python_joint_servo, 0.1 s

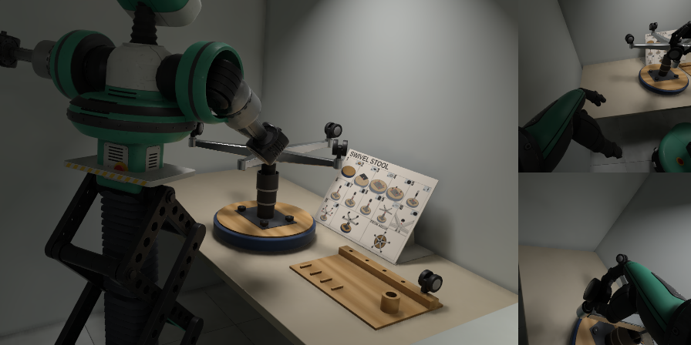R joints 54 10 -68 118 4 -96 65, 428 109 375, 27 11 -96, 94 18 29, 33, tips 14 23 124, 23 65 125, 6 77 125, -10 43 56, -22 42 51. L joints 68 101 -76 81 143 -68 -42, 372 521 375, -15 -46 -88, -95 30 1, 93, tips 15 7 124, 24 -101 125, 6 -101 125, -10 -40 66, -21 -39 59. Torso joints 281. Base. Camera -1067 -914 761, 85 44 -29, 47 -88 5
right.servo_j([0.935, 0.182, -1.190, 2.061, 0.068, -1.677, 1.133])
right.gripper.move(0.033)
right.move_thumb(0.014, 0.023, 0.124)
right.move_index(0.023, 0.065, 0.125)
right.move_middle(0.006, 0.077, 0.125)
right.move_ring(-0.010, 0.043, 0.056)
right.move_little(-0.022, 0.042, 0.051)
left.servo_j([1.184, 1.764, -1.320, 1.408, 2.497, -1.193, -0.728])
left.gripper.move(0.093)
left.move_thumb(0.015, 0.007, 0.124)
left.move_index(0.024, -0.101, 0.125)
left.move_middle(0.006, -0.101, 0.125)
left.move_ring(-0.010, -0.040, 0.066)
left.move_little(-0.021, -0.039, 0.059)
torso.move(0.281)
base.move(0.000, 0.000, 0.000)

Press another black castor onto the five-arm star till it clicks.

right.servo_j([0.936, 0.180, -1.191, 2.061, 0.068, -1.677, 1.133])
right.gripper.move(0.018)
right.move_thumb(0.021, 0.071, 0.101)
right.move_index(0.022, 0.051, 0.120)
right.move_middle(0.005, 0.041, 0.108)
left.servo_j([1.184, 1.764, -1.321, 1.407, 2.497, -1.193, -0.729])
left.move_thumb(0.015, 0.008, 0.125)
left.move_middle(0.007, -0.102, 0.125)
left.move_ring(-0.010, -0.040, 0.065)
